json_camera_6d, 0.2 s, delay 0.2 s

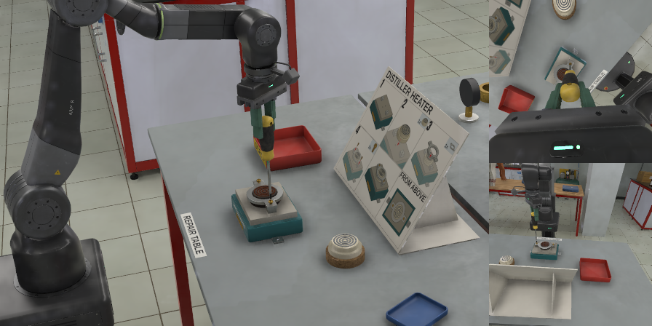R 43 -74 1766, 6 88 47, -64 40 -66, 31. Base. Camera 1007, -7 -89 -46
{"arm": {"position": [0.043, -0.074, 1.766], "rotation": [0.765, 0.261, -0.589, -0.641, 0.398, -0.656], "gripper": 0.031}, "base": [0.000, 0.000, 0.000]}

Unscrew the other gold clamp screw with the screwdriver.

{"arm": {"position": [0.046, -0.074, 1.767], "rotation": [-0.092, 0.478, -0.873, -0.993, 0.023, 0.117], "gripper": 0.000}, "base": [0.000, 0.000, 0.000]}
